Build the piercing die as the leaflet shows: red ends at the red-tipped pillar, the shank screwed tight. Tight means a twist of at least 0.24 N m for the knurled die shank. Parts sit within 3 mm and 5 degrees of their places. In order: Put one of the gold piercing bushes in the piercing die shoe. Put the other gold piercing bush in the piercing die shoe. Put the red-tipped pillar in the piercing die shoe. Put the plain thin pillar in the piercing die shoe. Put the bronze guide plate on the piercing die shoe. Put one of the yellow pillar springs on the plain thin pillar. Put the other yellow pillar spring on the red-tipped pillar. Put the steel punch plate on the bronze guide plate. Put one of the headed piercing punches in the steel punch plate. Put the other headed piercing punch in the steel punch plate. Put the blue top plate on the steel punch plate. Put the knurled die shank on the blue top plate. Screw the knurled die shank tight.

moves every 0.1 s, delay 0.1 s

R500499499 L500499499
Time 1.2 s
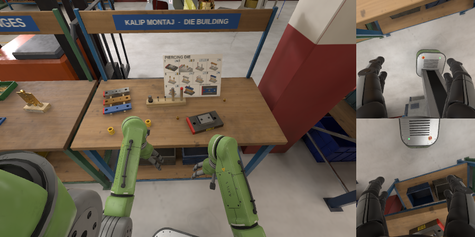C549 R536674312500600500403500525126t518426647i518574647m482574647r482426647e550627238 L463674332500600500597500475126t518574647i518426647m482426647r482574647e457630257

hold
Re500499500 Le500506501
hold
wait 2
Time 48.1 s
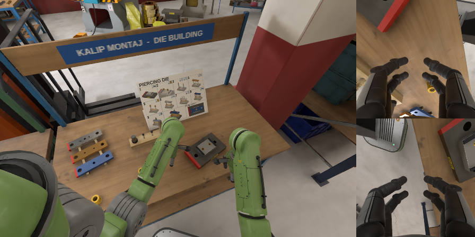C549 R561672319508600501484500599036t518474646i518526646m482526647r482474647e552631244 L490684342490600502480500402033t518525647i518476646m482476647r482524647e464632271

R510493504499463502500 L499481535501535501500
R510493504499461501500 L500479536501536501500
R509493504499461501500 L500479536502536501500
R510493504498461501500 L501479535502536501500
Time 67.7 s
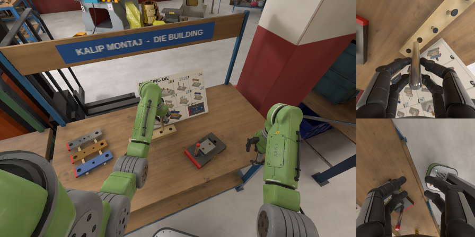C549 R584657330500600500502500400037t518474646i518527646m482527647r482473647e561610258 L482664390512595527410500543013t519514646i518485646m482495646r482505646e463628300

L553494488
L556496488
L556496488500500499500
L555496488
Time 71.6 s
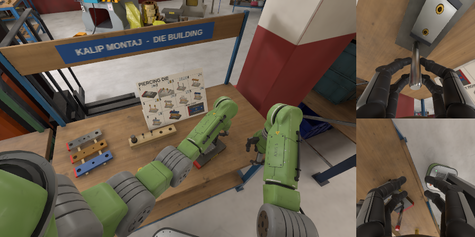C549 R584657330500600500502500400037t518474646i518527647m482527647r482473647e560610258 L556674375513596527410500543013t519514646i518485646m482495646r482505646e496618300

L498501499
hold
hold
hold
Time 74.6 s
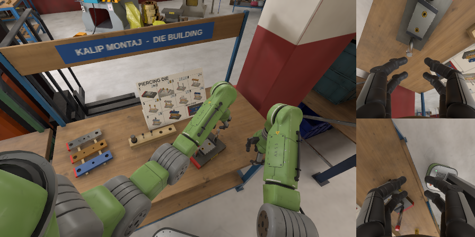C549 R583657330500600500502500400037t518474646i518527647m482527647r482473647e560610258 L548655375514596525412500547037t519527647i518474647m482474647r482526647e492615300

L442508494497504502500t500511500
L442509494497504502500
L443510494497504502500
L444510494497504502500
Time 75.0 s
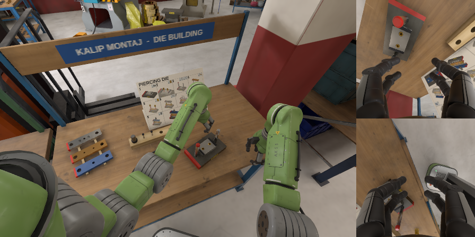C549 R584657330500600500502500400037t518474646i518527646m482527647r482473647e561610258 L525658372513597521415500553066t519541647i518459647m482459647r482541647e481622296

L444510494497504502500
L444510494497504502500
L444509494498505502500
L444509493498505502500
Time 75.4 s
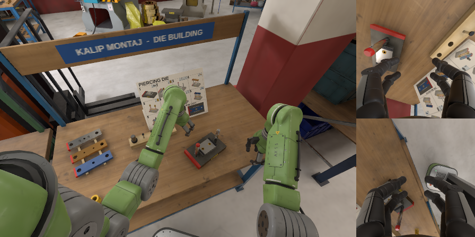C549 R584657330500600500502500400037t518474646i518527647m482527647r482473647e561610258 L502662370512598516418500558068t519542647i518458647m482458647r482542647e470627292

L444509493498504502500
L445509494498504502500
L445509494498504502500
L445509494498504502500
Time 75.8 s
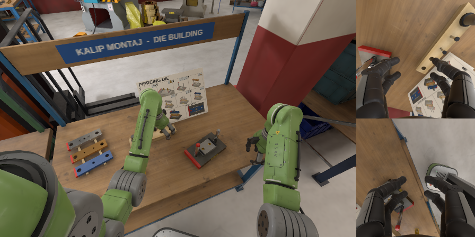C549 R584657330500600500502500400037t518474646i518527647m482527647r482473647e561610258 L479666368511598513422500563068t519542647i518458647m482458647r482542647e461629287

L445509494498504503500
L446509494498504503500
L445509494498504502500
L446508494498504502500
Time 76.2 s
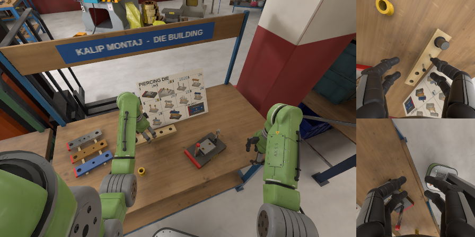C549 R584657330500600500502500400037t518474646i518527647m482527647r482473647e561610258 L456670366509599510426500568068t519542647i518458647m482458647r482542647e454631286

L446508493498504503500
L446508493498504503500
L445508494499504503500
L445508494499504503500
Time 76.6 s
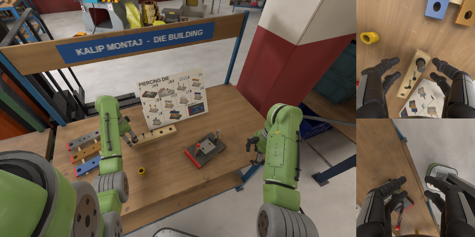C549 R584657330500600500502500400037t518474646i518527647m482527647r482473647e561610258 L434674363508600506431501572068t519542647i518458647m482458647r482542647e448631287

L446508493499504503500
L446508493499504503500
L446508494499504503500
L446508494498504503500
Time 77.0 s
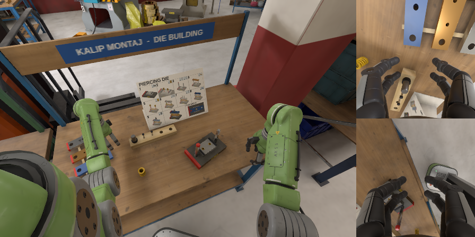C549 R584657330500600500502500400037t518474646i518527647m482527647r482473647e561610258 L411678361505600504435501576068t519542647i518458647m482458647r482542647e439631290

L447508494499504503500
L448508494499504503500
L451509494499504503500
L463513496499503503500
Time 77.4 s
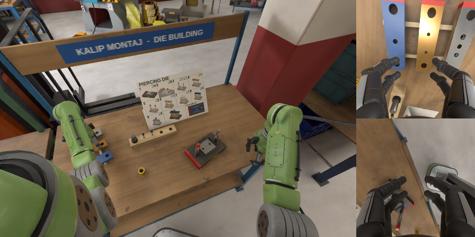C549 R584657330500600500502500400037t518474646i518527646m482527647r482473647e561610258 L388682359503600501440501580068t519542647i518458647m482458647r482542647e429628294

L477518497500503503500
L491516498
L498511499
L502506500
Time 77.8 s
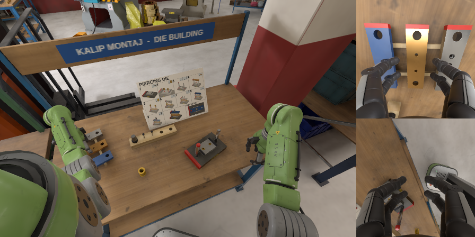C549 R584657330500600500502500400037t518474646i518527647m482527647r482473647e562610258 L377688357501600499443501582068t519542647i518458647m482458647r482542647e424626296

hold
hold
hold
hold
hold
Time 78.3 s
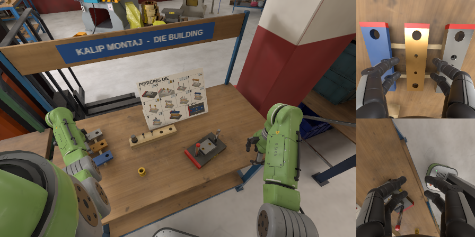C549 R584657330500600500502500400037t518474646i518527647m482527647r482473647e561610258 L377690358500600500443500582068t519542647i518458647m482458647r482542647e424627296

L503499499
hold
hold
hold
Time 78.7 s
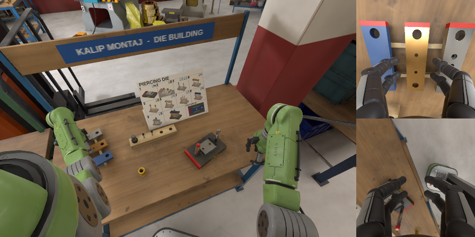C549 R584657330500600500502500400037t518474646i518527647m482527647r482473647e561610258 L377690358500600500443500582068t519542647i518458647m482458647r482542647e424627296

L502507500
L504514501
L504517500
L502514500500500500500
L501509499
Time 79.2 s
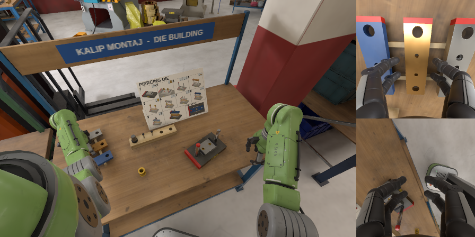C549 R584657330500600500502500400037t518474646i518527646m482527647r482473647e561610258 L378695358500600500443500582068t519542647i518458647m482458647r482542647e424627297

hold
hold
hold
Lt500495500i500505500m500505500r500495500
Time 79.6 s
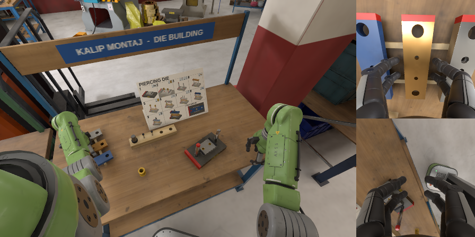C549 R584657330500600500502500400037t518474646i518527647m482527647r482473647e561610258 L378698358500600499443501582068t519542647i518458647m482458647r482542647e424627297

hold
Lt500495500r500495500
Lt500495500i500505500m500505500r500495500
Lt500495500i500505500m500505500r500495500
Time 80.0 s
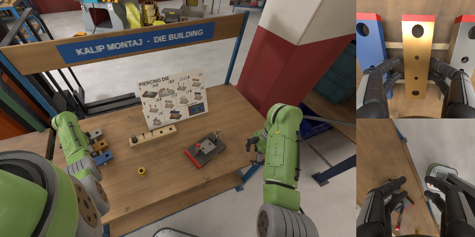C549 R584657330500600500502500400037t518474646i518527647m482527647r482473647e561610258 L378698358500600500443500582058t519537647i518463647m482463647r482537647e424627297

Lt500495500i500505500m500505500r500495500
Lt500499500i500506500m500506500r500495500
Li500506500m500506500r500500499
Lt500501500i500506500m500506500
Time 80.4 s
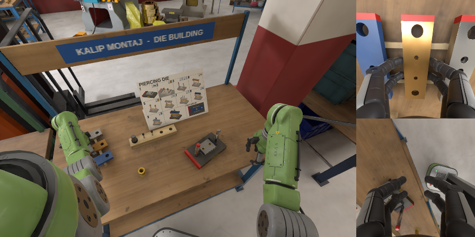C549 R584657330500600500502500400037t518474646i518527646m482527647r482473647e561610258 L378698358500600500443500582050t519534647i518468647m482468647r482534647e424627297

Lt500488497i500514496m500514496r500484496
Lt500477493i500527490m500527490r500468490
Lt500468489i500538483m500538483r500457483
L501494499t500470490r500459484
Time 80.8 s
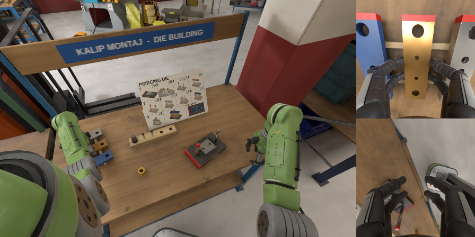C549 R584657330500600500502500400037t518474646i518527647m482527647r482473647e561610258 L378698358500600500443500582046t519533646i518471646m482471647r482533646e424627297

L501485499
L504471499
L509457500
L521451499
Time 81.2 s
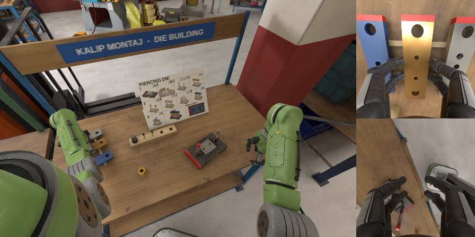C549 R584657330500600500502500400037t518474646i518527646m482527647r482473647e562610257 L380692358500600500443501582045t519532646i518471646m482471647r482532646e426628295

L534454500
L544465500500499500500
L551478501
L554485501
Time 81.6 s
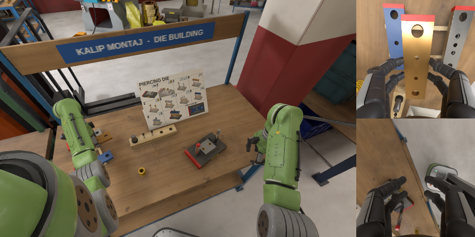C549 R584657330500600500502500400037t518474646i518527647m482527647r482473647e562610258 L394677358500600500442499582045t519532646i518471646m482471647r482532646e432628293

L555488500
L555488500
L555489500
L556488500
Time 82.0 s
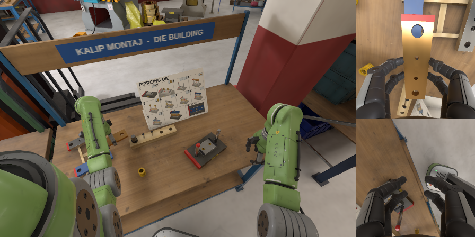C549 R584657330500600500502500400037t518474646i518527646m482527647r482473647e561610257 L416673359500600500442500582045t519532646i518471646m482471647r482532646e442629289

L556488500
L556489500500499499500
L556489500
L556489500e517496500
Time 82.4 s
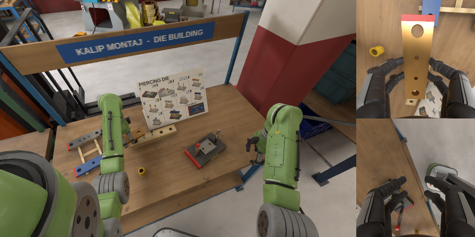C549 R584657330500600500502500400037t518474646i518527646m482527647r482473647e561610258 L438670359500600500441500581045t519532646i518471646m482471647r482532646e450628286

L556488501
L555488501
L556488500
L556489499
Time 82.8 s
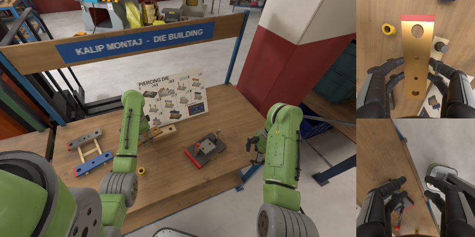C549 R584657330500600500502500400037t518474646i518527647m482527647r482473647e561610258 L461667360500600500441500581045t519532646i518471646m482471647r482532646e457626285

L556488499
L555488500500499500500
L554488500
L554489500
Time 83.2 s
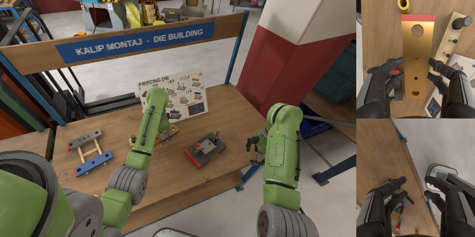C549 R584657330500600500502500400037t518474646i518527646m482527647r482473647e561610258 L484664360499600500441500581045t519532646i518471646m482471647r482532646e464622287

L554489500
L555489500
L554488499
L554488499
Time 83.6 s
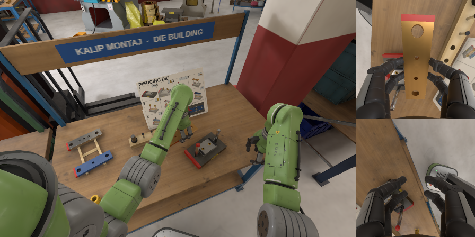C549 R584657330500600500502500400037t518474646i518527646m482527647r482473647e561610257 L506661360499600499441500581045t519532646i518471646m482471647r482532646e473617292

L554488499501499499500
L553489500
L551489500
L543494500
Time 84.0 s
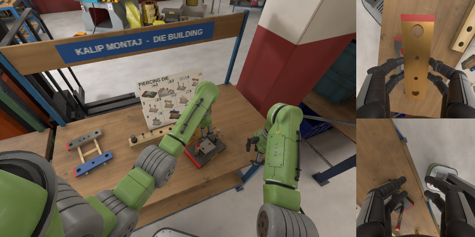C549 R584657330500600500502500400037t518474646i518527646m482527647r482473647e560610257 L529658361499600500440500580045t519532646i518471646m482471646r482532646e485611297

L530504499
L515511499
L505510499
L498505500
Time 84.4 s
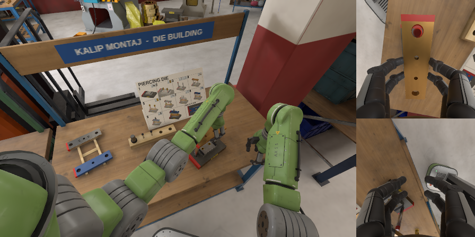C549 R583657330500600500502500400037t518474646i518527647m482527647r482473647e560610257 L540661360499600500440500580045t519532646i518471646m482471647r482532646e492608300

L497500499
hold
hold
hold
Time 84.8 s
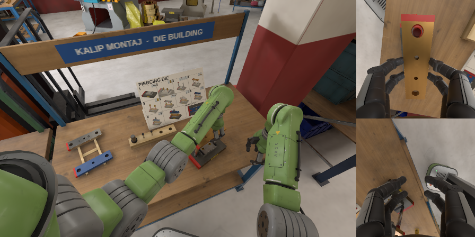C549 R584657330500600500502500400037t518474646i518527647m482527647r482473647e561610257 L540663361500600500440500580045t519532646i518471646m482471647r482532646e493609300

hold
hold
L497496498
L496496498
